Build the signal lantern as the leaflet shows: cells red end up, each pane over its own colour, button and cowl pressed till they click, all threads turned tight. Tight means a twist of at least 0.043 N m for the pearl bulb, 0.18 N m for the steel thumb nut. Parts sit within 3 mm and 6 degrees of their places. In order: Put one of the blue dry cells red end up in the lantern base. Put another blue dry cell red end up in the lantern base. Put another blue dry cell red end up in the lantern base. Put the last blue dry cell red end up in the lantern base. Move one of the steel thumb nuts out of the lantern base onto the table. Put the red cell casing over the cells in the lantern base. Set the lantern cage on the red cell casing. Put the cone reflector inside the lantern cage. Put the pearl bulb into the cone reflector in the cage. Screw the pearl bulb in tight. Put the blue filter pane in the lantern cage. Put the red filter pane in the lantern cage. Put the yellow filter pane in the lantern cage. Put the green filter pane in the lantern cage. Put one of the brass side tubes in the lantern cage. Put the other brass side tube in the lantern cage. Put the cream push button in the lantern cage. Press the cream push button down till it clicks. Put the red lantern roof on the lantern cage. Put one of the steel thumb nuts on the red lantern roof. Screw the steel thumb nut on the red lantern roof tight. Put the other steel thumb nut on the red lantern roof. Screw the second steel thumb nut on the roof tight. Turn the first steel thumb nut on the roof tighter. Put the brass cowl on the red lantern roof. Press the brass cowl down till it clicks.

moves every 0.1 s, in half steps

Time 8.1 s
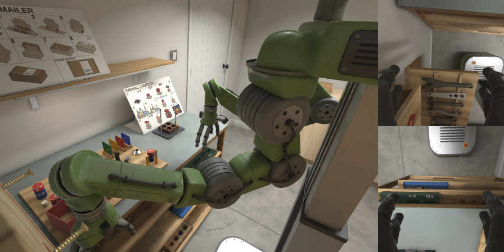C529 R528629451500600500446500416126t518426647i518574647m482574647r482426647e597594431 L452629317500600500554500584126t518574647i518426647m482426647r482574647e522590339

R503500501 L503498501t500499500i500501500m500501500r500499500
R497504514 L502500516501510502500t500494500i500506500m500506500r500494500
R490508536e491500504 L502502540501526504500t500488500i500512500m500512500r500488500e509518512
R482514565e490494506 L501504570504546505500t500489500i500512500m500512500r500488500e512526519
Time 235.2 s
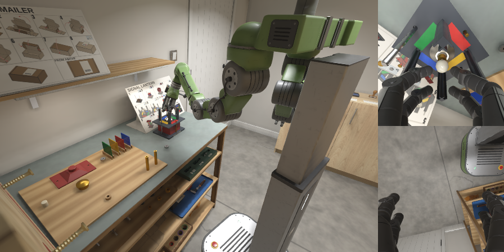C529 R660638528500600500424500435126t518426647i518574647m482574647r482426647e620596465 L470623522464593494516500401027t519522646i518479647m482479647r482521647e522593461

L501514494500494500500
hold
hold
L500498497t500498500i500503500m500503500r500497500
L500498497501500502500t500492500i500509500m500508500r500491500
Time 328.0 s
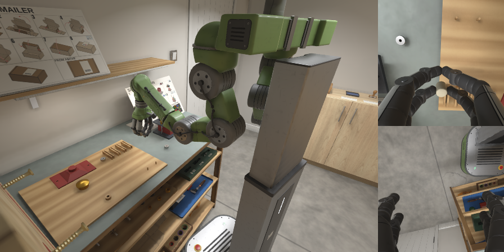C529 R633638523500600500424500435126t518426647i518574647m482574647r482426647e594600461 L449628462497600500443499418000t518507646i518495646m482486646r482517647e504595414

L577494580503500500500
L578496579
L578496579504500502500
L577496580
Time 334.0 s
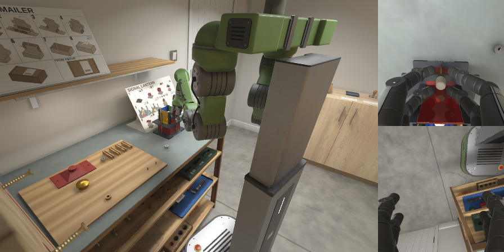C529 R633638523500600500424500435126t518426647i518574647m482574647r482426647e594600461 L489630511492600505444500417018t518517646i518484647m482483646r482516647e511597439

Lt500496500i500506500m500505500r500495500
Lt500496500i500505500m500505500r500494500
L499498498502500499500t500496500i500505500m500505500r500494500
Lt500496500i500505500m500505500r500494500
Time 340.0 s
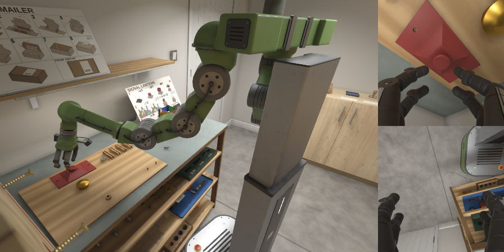C529 R632638523500600500424500435126t518426647i518574647m482574647r482426647e594600461 L371641416470595496512500401039t518527647i518473647m482472647r482528646e465597408

hold
hold
hold
hold
hold
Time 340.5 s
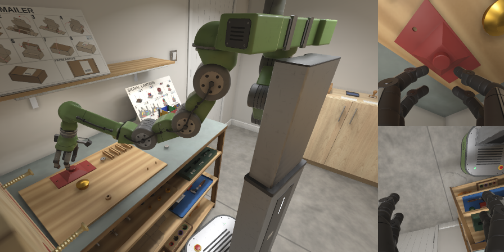C529 R632638523500600500424500435126t518426647i518574647m482574647r482426647e594600461 L371641416470595496513500401039t518527647i518473647m482472647r482528646e465597408

hold
L504498502
hold
hold
hold
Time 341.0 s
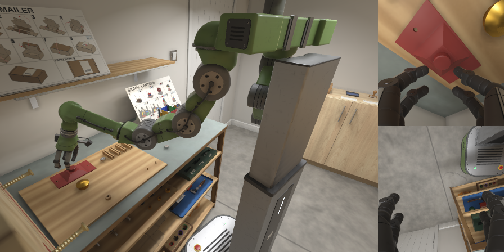C529 R632638523500600500424500435126t518426647i518574647m482574647r482426647e594600461 L371641416470595496513500401039t518527647i518473647m482472647r482528646e465597408

L503512498e500518500
L505524496e503522500
L505528496e504516499
L502518499
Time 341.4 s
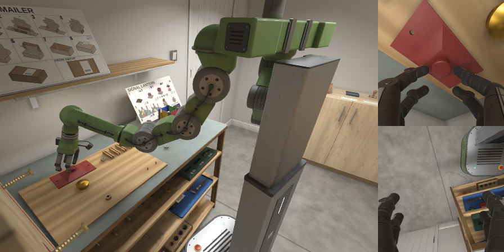C529 R632638523500600500424500435126t518426647i518574647m482574647r482426647e594600462 L371646416470595496513500401039t518527647i518473647m482472647r482528646e465600408

L504514499
hold
hold
hold
Lt500497500i500503500m500503500r500498500
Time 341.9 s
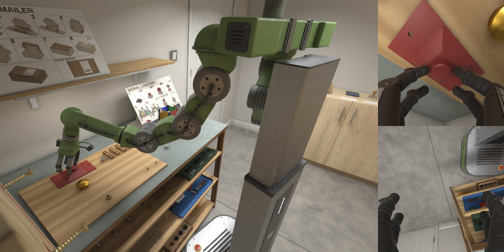C529 R632638523500600500424500435126t518426647i518574647m482574647r482426647e594600462 L371647416470595496513500401038t518527647i518473647m482472647r482528646e466601407

Lt500494500i500505500m500505500r500496500
Lr500496500
Lt500494500i500505500m500505500r500496500
Lt500494499i500505500m500505500r500496500
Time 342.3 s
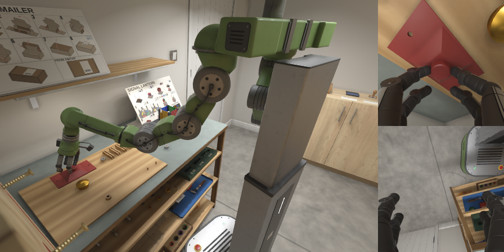C529 R632638523500600500424500435126t518426647i518574647m482574647r482426647e594600462 L371647416470595496513500401028t518521647i518477647m482478647r482523646e466601407

Lt500494500i500501500m500505500r500496500
Lt500499500m500505500r500496500
Lm500505500r500496500
Lt500501499i500500499m500505500r500496500
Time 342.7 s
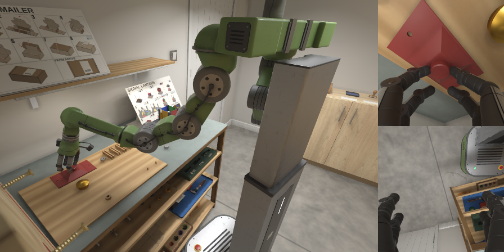C529 R632638523500600500424500435126t518426647i518574647m482574647r482426647e594600462 L371647416470595496513500401027t518520647i518477647m482483647r482519646e466601407

Lm500505500r500496500
Lm500505500r500496500
Lm500505500r500496500
Li500499500m500505500r500496500
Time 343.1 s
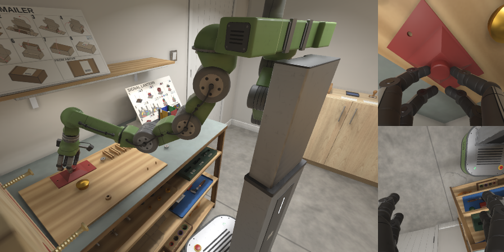C529 R632638523500600500424500435126t518426647i518574647m482574647r482426647e594600462 L371647416470595496513500401028t518521646i518476646m482489647r482514646e466601407

Lm500505500r500496500
Lm500505500r500496500
Lm500505500r500496500
Lr500496500
